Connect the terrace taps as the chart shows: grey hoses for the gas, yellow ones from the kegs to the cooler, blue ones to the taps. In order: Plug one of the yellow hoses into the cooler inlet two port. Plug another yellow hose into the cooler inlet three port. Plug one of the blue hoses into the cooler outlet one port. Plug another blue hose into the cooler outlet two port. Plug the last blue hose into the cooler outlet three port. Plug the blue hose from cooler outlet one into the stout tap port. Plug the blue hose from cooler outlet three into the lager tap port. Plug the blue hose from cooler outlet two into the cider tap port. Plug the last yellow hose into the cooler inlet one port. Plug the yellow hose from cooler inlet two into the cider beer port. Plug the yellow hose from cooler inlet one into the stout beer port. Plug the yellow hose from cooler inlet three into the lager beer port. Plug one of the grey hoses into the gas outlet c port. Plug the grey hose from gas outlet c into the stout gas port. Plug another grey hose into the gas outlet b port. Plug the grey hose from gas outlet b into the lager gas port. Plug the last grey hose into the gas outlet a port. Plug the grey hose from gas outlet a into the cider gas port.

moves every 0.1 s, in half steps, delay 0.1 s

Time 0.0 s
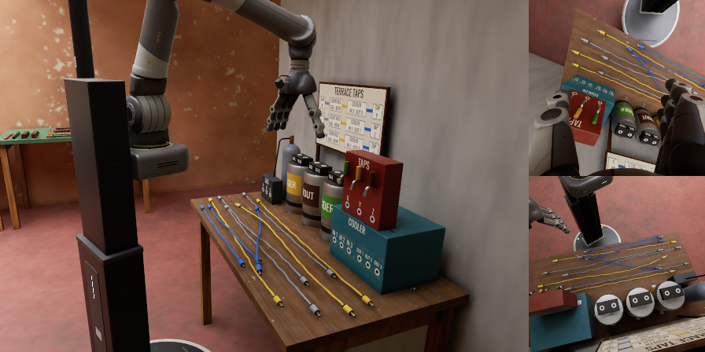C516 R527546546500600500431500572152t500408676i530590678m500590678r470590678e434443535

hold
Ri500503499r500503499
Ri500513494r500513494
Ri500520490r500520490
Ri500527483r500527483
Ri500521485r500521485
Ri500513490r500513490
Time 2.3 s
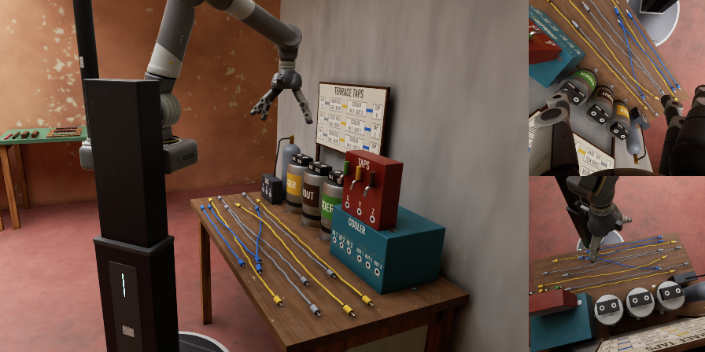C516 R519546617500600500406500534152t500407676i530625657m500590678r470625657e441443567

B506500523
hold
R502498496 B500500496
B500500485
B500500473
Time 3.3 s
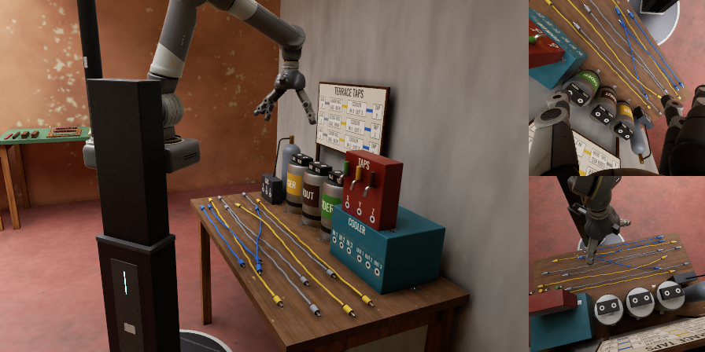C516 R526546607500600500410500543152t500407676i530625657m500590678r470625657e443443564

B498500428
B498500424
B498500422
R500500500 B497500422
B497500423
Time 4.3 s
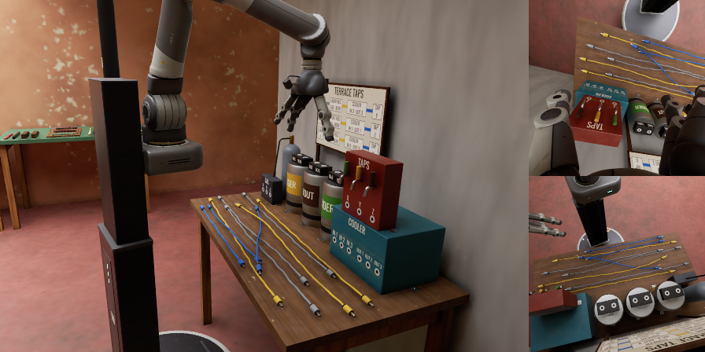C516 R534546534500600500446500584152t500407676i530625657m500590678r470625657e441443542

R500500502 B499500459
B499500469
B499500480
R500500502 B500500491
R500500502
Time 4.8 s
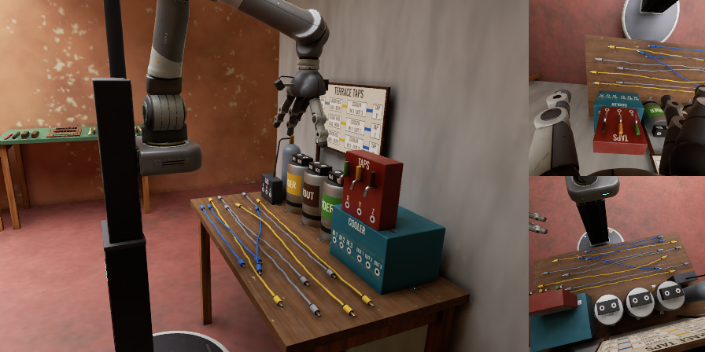C516 R530546516500600500459500591152t500407676i530625657m500590678r470625657e439443537

R502500504
hold
hold
hold
hold
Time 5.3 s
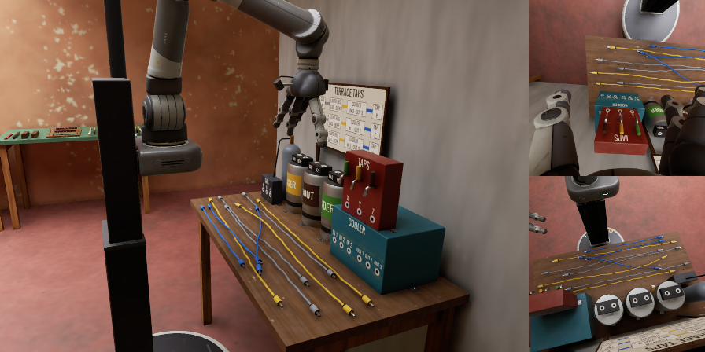C516 R530546516500600500459500591152t500407676i530625657m500590678r470625657e439443537

hold
R500498500e498506504
Re496516506
Re494524508
Re494524508
R500500500e496520506
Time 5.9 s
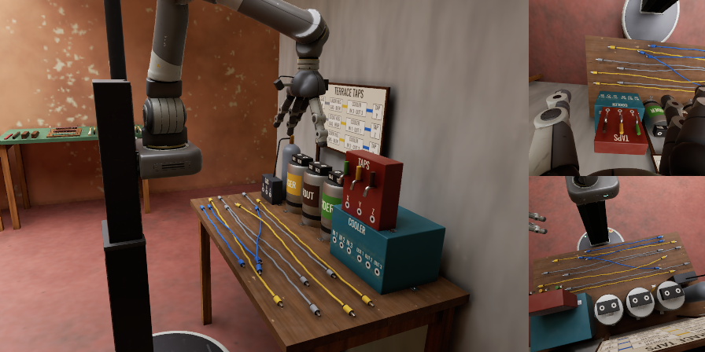C516 R530545516500600500459500591152t500407676i530625657m500590678r470625657e438446538

Re498512504
hold
hold
hold
hold
R504514496500504500500t500508500m500492500
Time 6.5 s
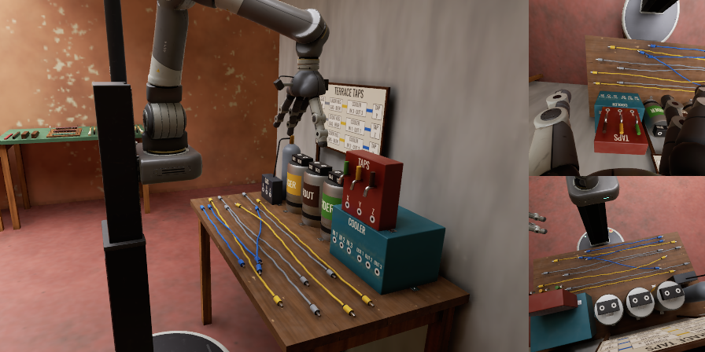C516 R530545516500600500459500591152t500407676i530625657m500590678r470625657e438449539

R510528494500510502500t500512500m500488500
R518548490498518502500t500511500m500489500
R526570484496526502500t500509499m500490499
R532592480496534502500t500507499m500489499
R540606479496540502500t500507500m500489500
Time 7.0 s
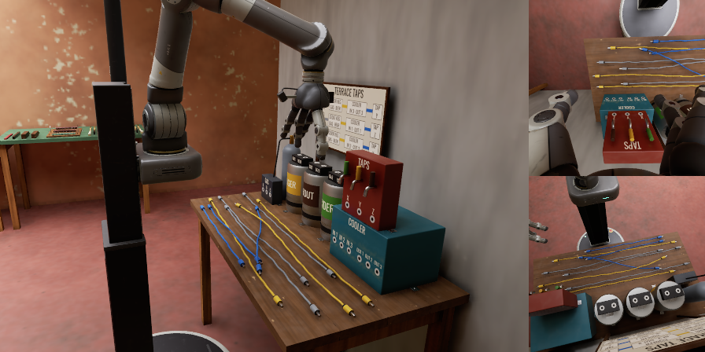C516 R534556514498600499472501596132t500421676i530625657m500576678r470625657e444452532

R542614477496544500500t500507500m500488500
R542618477496546498500t500507500m500488500
R540618477496548496500t500508500m500488500
R540618477496550492500t500508499m500488500e562554465
R538618477496550488500t500509500m500488498e558554469
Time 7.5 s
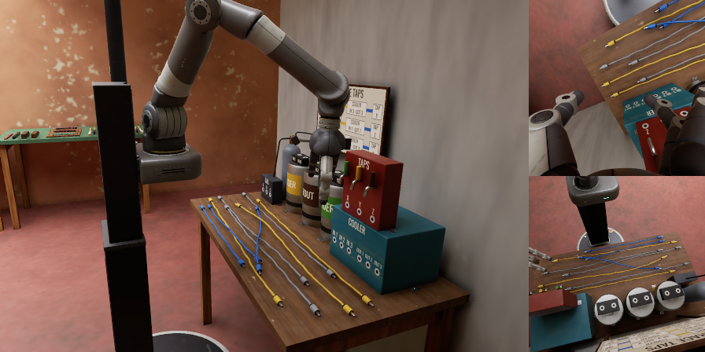C516 R545587508496600497514504599103t500431676i530625657m500557678r470625657e465466520

R536618476496550486500t500509499m500488492e556554479
R534614478494552484500t500510500m500488487e556552489
R532612480494552482500t500510500m500488485e554552499
R532610480494552478500t500510500m500489490
R530608482494552478500t500511495m500490495
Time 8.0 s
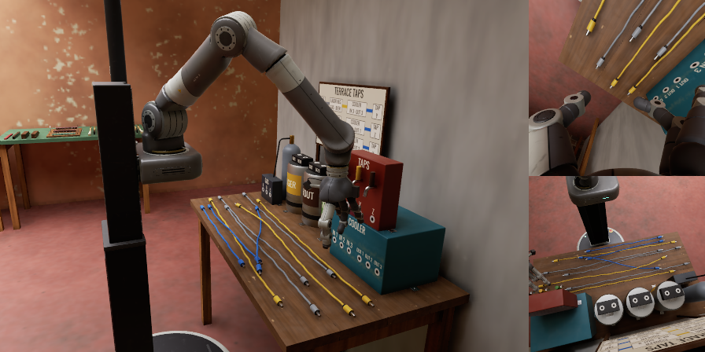C516 R555619501504600493560503580069t500444676i530625657m500536665r470625657e482482514

R530604482494550478500t500512490m500491499
R528600484494546478500t500512485
R522592486494538482500t500513486m500495500
R516580490494528486500t500510491m500495500
R508560494496514492500t500507497m500496500
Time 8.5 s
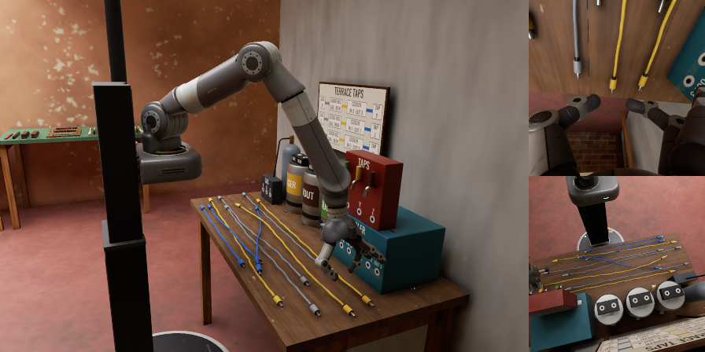C516 R563648497516597484589492546037t500463661i530625657m500524660r470625657e498498522

R504540496498504496500t500505500
R500522498t500505501
R500508500t500507500
hold
Rt500505500
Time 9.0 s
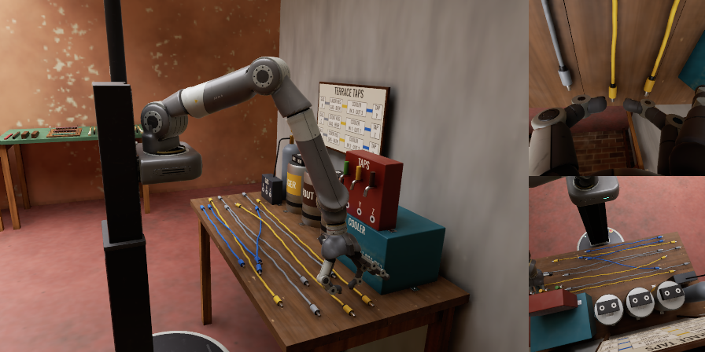C516 R564658496519597482591490540024t500473658i530625657m500520660r470625657e504506525

Rt500500499i500499501m500497498r500499501
R500500500t500503498i500494505m500491496r500494505
R500502500t500501499i500499500m500498499r500499500
R500512498t500504499i500497503m500496499r500497503
R502526496500500502500t500501501i500504497m500505502r500504497
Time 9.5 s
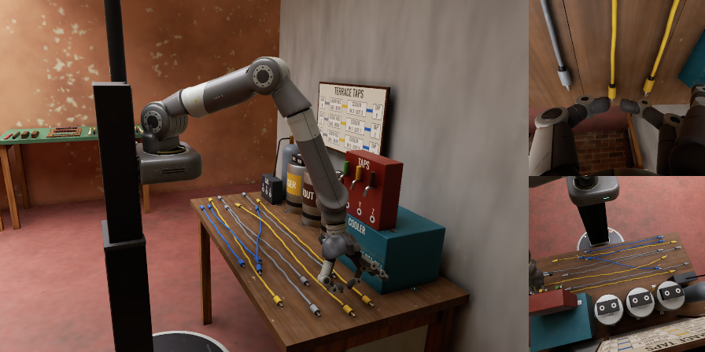C516 R564658496519597482591490540014t500477657i530621660m500514658r470621660e504506526

R504546494
R506558494498500504500
R504556494m500502501
R504546498
R500534498500500500500
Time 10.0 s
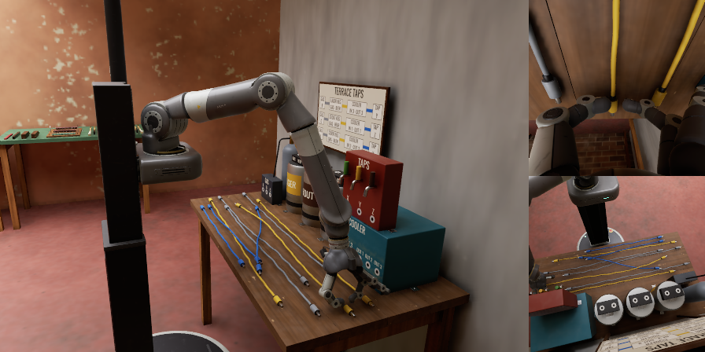C516 R565671495516597481591493540017t500478658i530624657m500519660r470624657e508518525

R500524498
R500524500
Rt500498504
Rt500499503m500498500
Rt500502502i500496503m500493498r500496503
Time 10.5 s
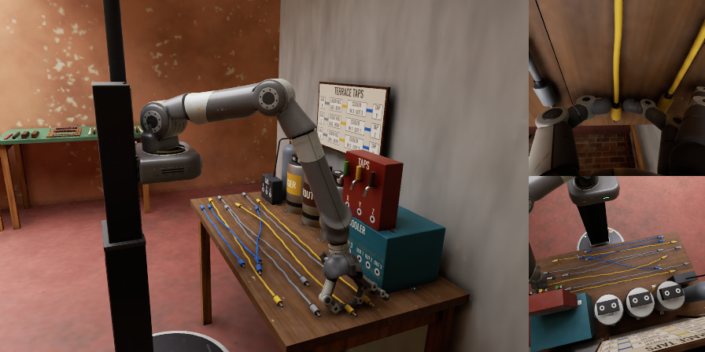C516 R565674494516597481592493540017t500480654i530625657m500520659r470624657e508521525

R500520502t500505500i500493506m500488495r500493506
R500512504t500510497i500493506m500481490r500493506
R500504508t500513496i500492506m500478487r500492506
R500502508t500513495i500492506m500480488r500492506
Rt500515494i500492506m500478487r500492506
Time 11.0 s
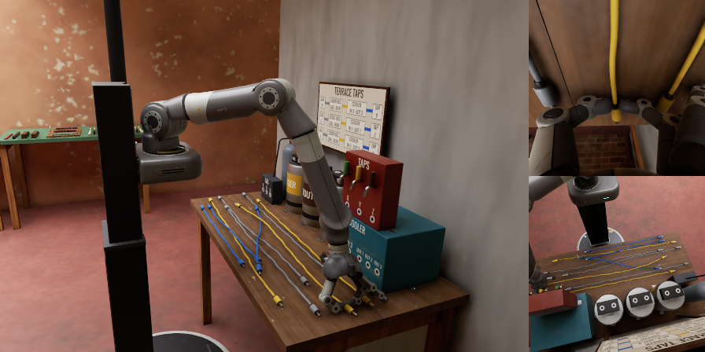C516 R565674494516597481592493540009t500481654i530620661m500514657r470616664e508521525

Rt500516493i500492506m500476486r500492505
Rr500494504
Ri500492506m500475484
Rr500496502
Rt500516492i500492506m500474484r500497501
hold
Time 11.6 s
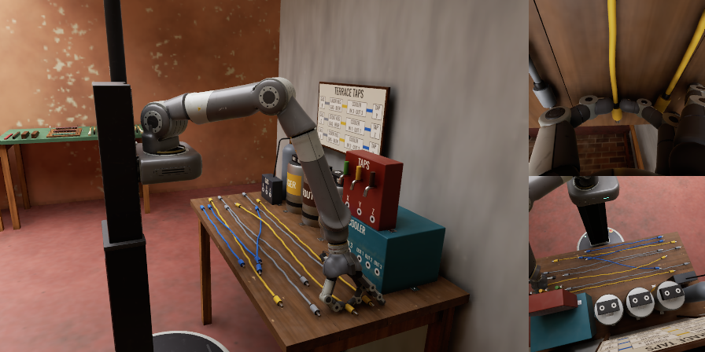C516 R565673495517597482591492540008t500483656i530616664m500514659r470604673e508520525

Rr500496502
R496506500t500517491m500474483r500494503
R496494500
R498478500
R498454500i500494504m500473482r500497501
R500438500t500511495i500496502m500483490r500496501
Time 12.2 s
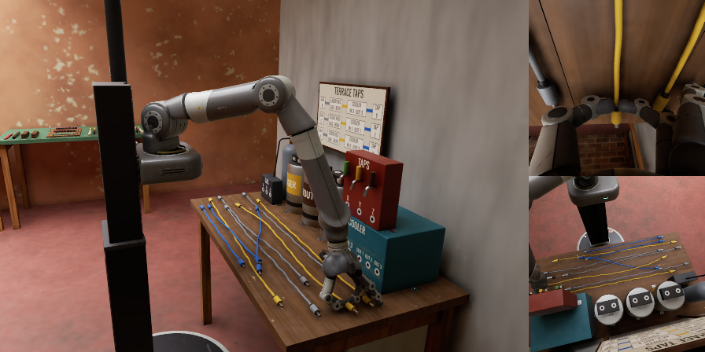C516 R565671495516597482591492540000t500488654i530611669m500507656r470597675e508518525

R500444500t500508497i500496503m500488494r500495502
R500462500t500509497i500495503m500486493r500498501
R502480500i500495503m500485492
Rt500508496i500498501m500487493
Rt500506498i500498501m500490495
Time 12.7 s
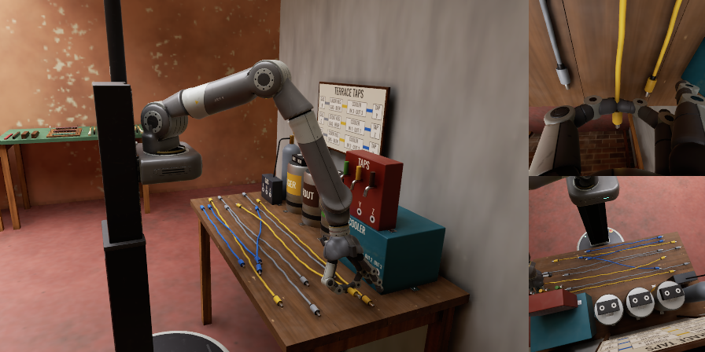C516 R565659495516597481591493540000t500489656i530603673m500508658r470593677e504508525

Rt500507497
R500498500m500489494r500501499
R500484500
R498466502i500499500
R496442510500494500500r500501500
R492432520502484502500i500499500
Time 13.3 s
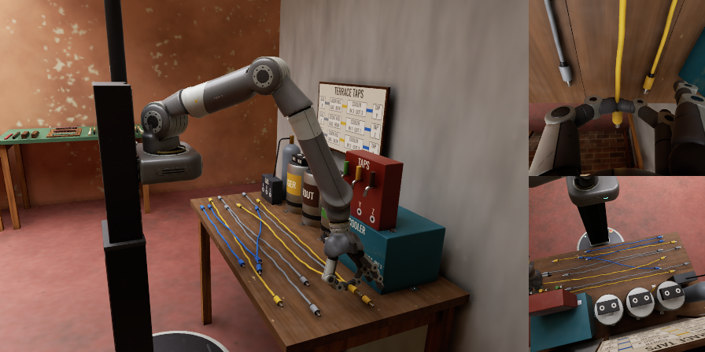C516 R565655495516597481591493540000t500489657i530601674m500508659r470593676e503505525

R486448536502470506500t500508496i500497501m500487493
R479476550504458508500t500510495i500496501m500484491
R477494560506450508500t500511493i500496502m500482488
R475502562506448508500t500513492i500497501m500479486
R475504564504448506500t500515491m500477484
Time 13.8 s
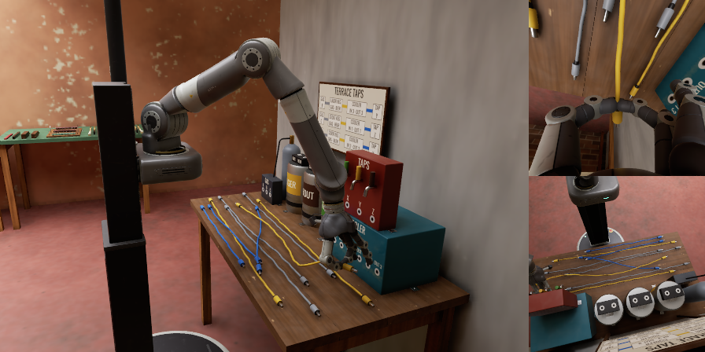C516 R561645506517598489575495566000t500489657i530596675m500508659r470594677e496494522

R477506566506450506500t500517489m500475482
R477510568506450506500
R477512568506448504500m500474482
R477516570508448502500
R477518572510450500500
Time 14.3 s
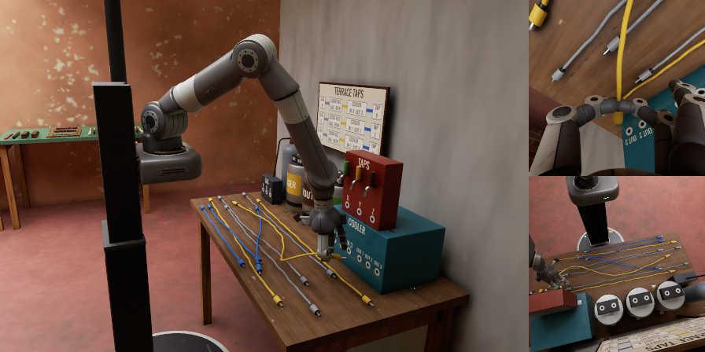C516 R554647525514599500534495594000t500490657i530594676m500508659r470594677e493494518

R477522574510450498500
R479524576510450498500
R481524576510452498500
R485524570508456496500
R505524562508466498500e514544484
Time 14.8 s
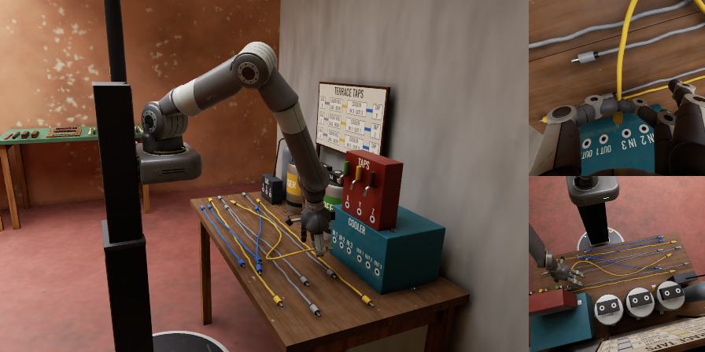C516 R548653546511598515486487598000t500490657i530594676m500508659r470594677e494500512

R525524552506478498500e518550488
R532520534502488500500
R528512520
R518504510t500515490m500476483
Rt500512493i500497501m500480488r500497501
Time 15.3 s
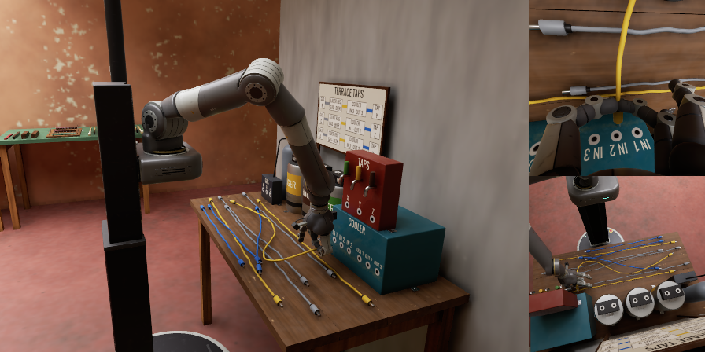C516 R553658558509598520467484593000t500490657i530594676m500508659r470594677e499511511

R502500500502500498500t500508495i500495502m500485492r500495502
Rt500507496i500497501m500488493r500497501
Ri500501500m500487493r500501500
hold
R500500500i500503499r500503499
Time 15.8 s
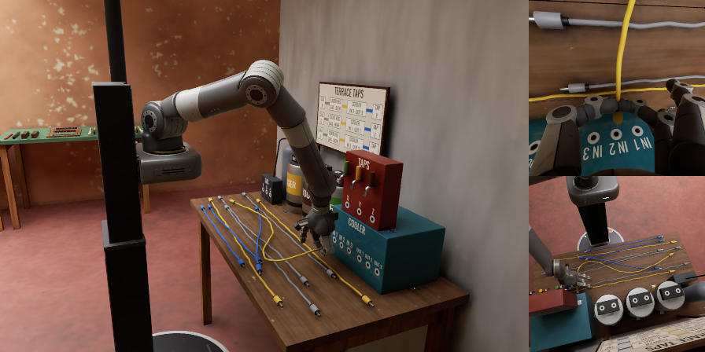C516 R554658558510597521467483593000t500490657i530591677m500508660r470591678e499511511

R510496502500502500500
R522492504498502502500
R526492506498502502500
R524496508
R522504508
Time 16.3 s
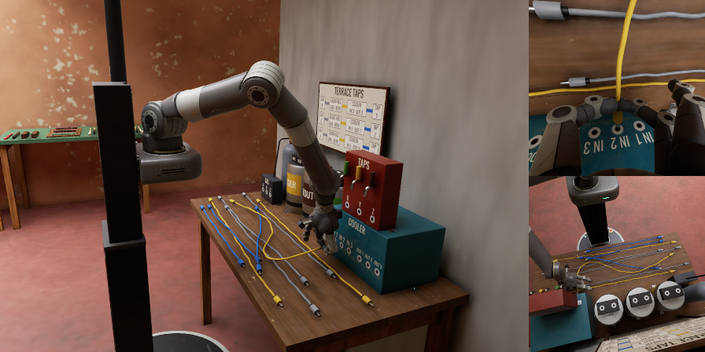C516 R558657559509598520468484593000t500490658i530594677m500508660r470594677e500512512

R518510508
R518506508
R516500508
R510498504500498498500
Rt500510494i500501500m500484490r500501499
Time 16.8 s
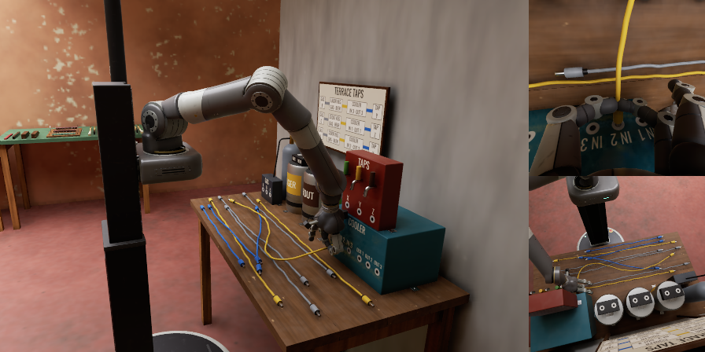C516 R563658561509598520468483593000t500490658i530594677m500508660r470594677e502516514

Rt500511493m500482488
Rt500513492m500479486
R508498504t500515490m500476483
R514498506502496498500t500517488m500474480
R520498510502492496500
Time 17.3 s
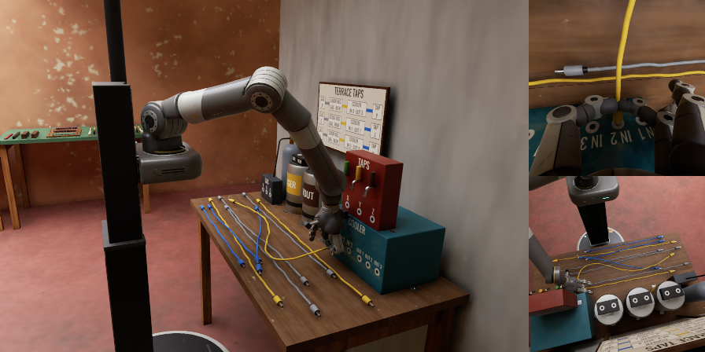C516 R564658561510597521466483593000t500490657i530595676m500508660r470595676e502516513

R524498510502490494500
R530496514502490492500
R534494516502494494500m500474481
R538490518
R538488518
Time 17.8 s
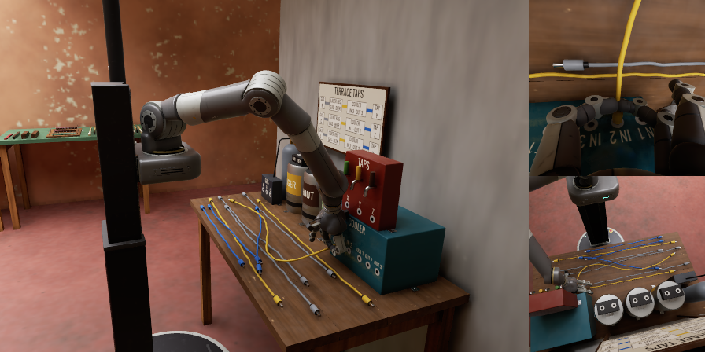C516 R565659561510597523461483591000t500490657i530595676m500508659r470595676e502518512

R536488518
R530490516t500516489
hold
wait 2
R520492512500500498500
R510494508500504500500
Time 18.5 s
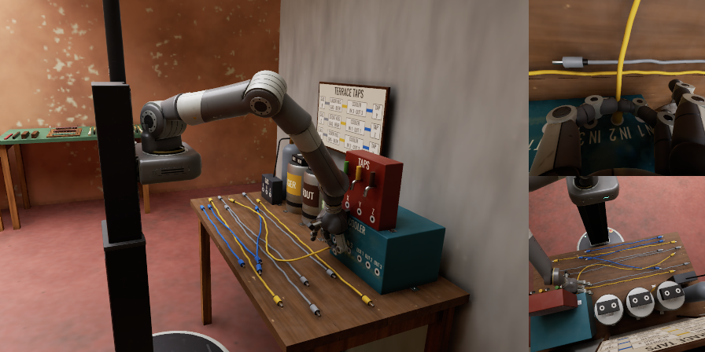C516 R566658562510597523462483591000t500490657i530595676m500508659r470595676e502518512

R498496502498506502500
R490498500498506502500
R490500498
R490500496
hold
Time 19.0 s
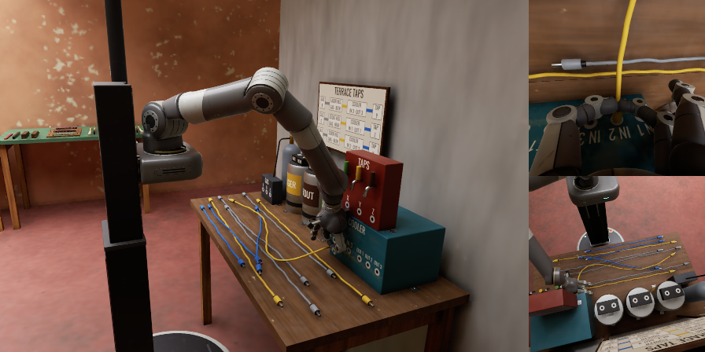C516 R565658562510597521465483592000t500490657i530595676m500508659r470594676e502516514

hold
hold
R494500496t500514490i500503498m500477483r500502499
R496500498t500504495i500514492m500490492r500510496
R496500498t500492500i500524485m500506499r500522487
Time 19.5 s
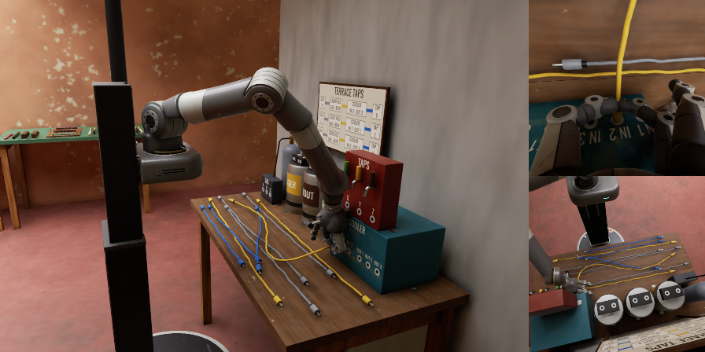C516 R565658562510597521465483592000t500490657i530595676m500508659r470595676e502516514

R498500500t500489501m500512501r500524485
R496496498t500489501i500514490m500512501r500519486
R496490496i500509493m500508501r500511491
R492470490t500497500m500502500
R480450484
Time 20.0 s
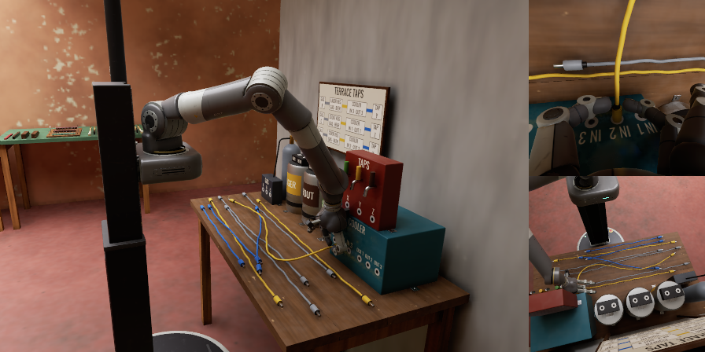C516 R565656562510597521466483593020t500478658i530623659m500521660r470622659e501514513

R452434469
R431430455500502502500t500501500m500499500
R431438441498514504500
R443452433496528508500
R471474434492540512500
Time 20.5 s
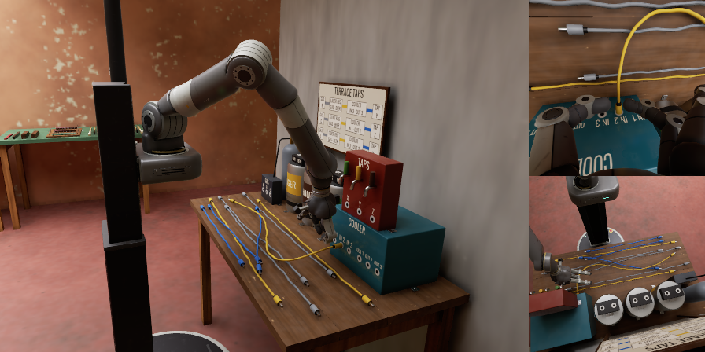C516 R552640552511597520470484594019t500478657i530624657m500520660r470624658e489497508

R497492436490550514500e498480516
R511502436490554514500
R511504436488554512500
R511504436488554512500
R511506438488556512500
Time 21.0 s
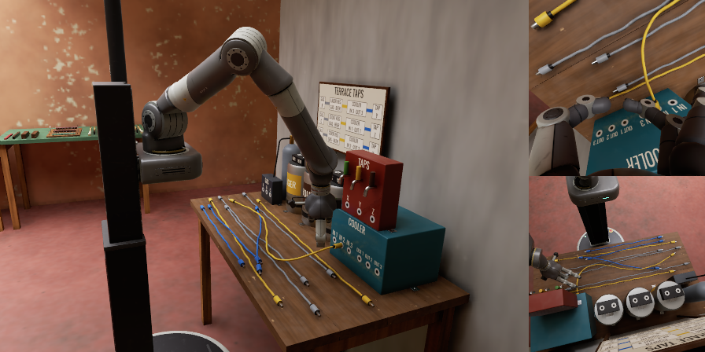C516 R549637533506600507517492598018t500478658i530624657m500520660r470624658e487490511

R511512436488554512500
R511514434488554512500
R511518436488554512500
R513520436488552512500
R511524436490552512500
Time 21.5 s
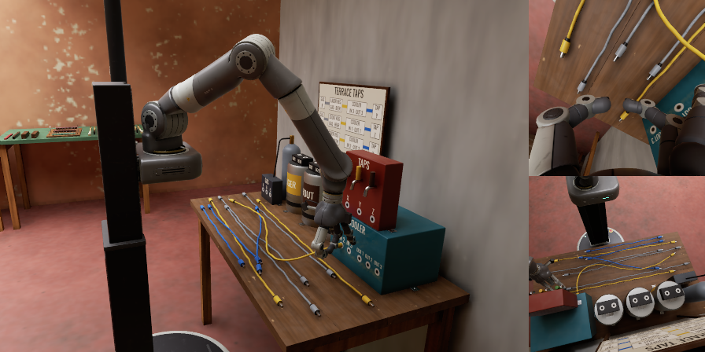C516 R552641515495600496565506576018t500478658i530624657m500520660r470624658e493495516

R511526438490552512500
R511536450490544510500
R514548466492532506500e526562496
R514560484496516502500
R514564496498504500500
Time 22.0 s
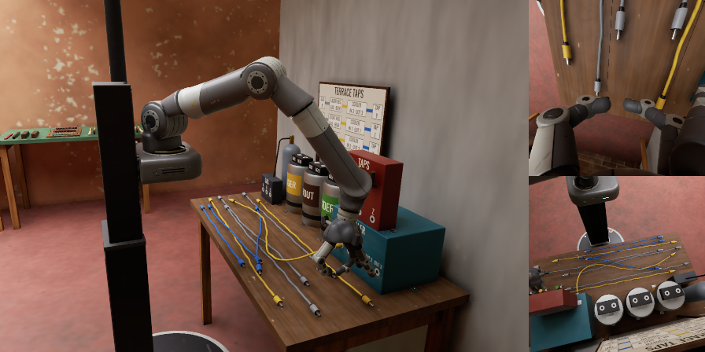C516 R555650500483598493590519540018t500478658i530624657m500520660r470624658e501510516

R510562504
R506554506
R494540498
R478528490
R452514479
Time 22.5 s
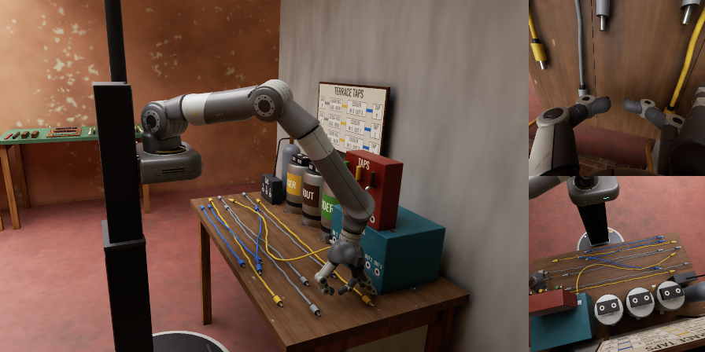C516 R557666500482598492590520538018t500478658i530624657m500520660r470624658e505523516

R428504471
R418498465
R418496467r500501499
R428486471
R444474477
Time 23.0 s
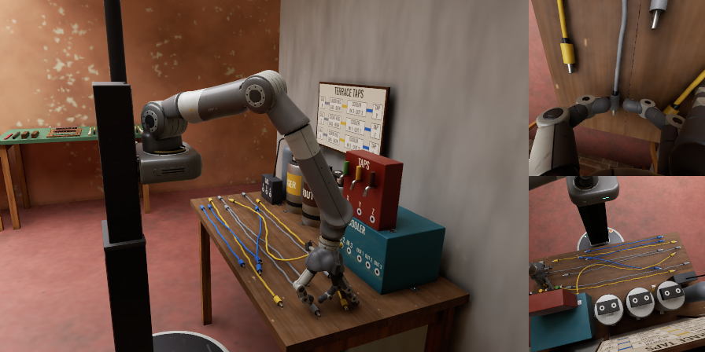C516 R539667492483598492590519538018t500478658i530624657m500520660r470624658e500515510

R472464488
R494462498
R502476502
R502492502
hold
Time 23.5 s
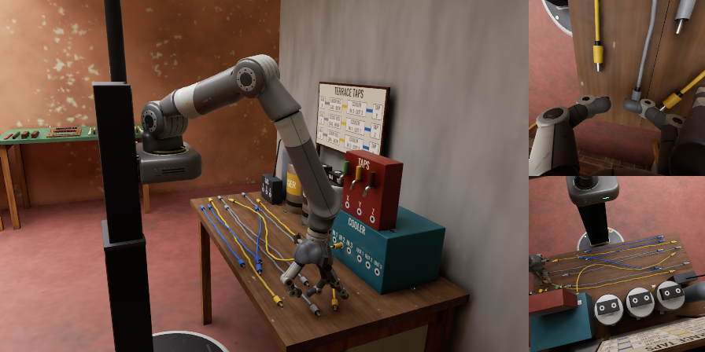C516 R532659489483598492590519538018t500478658i530624657m500520660r470624658e495506508

hold
R510498504498504498500
R522496508496506492500e502496506
R540496515494510486500
R556494521490514480500
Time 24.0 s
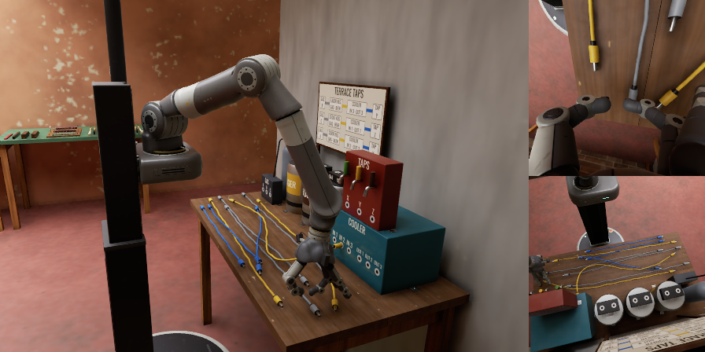C516 R534659490485598491592517536018t500478658i530624657m500520660r470624658e495506509

R574490527488516474500
R582490533486518472500
R578490529486518472500
R566492525488516476500
R544494517492510484500
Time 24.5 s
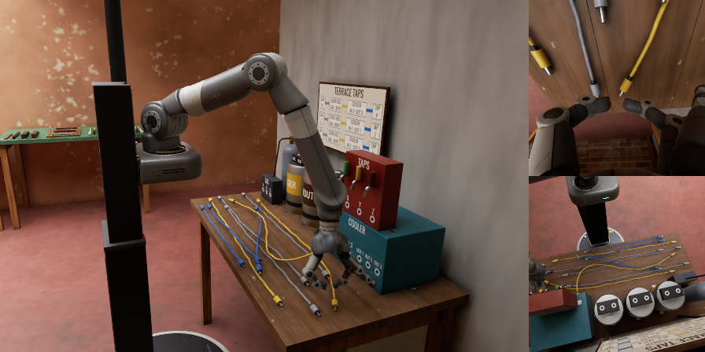C516 R554657497505598482598498519018t500478658i530624657m500520660r470624658e502504524

R526496508494506490500
R514498502
R506500502500500496500
R500500500500500498500
hold
